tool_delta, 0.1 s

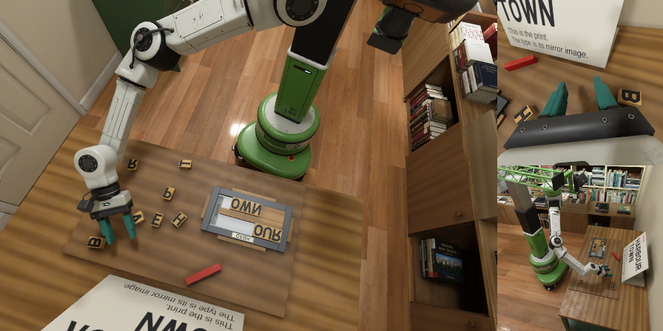R -325 702 87, 20 60 -77, -97 0 -25, 50. Base. Camera 794, 5 91 41, 100 -6 0

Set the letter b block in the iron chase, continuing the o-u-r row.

R481545482484500512501
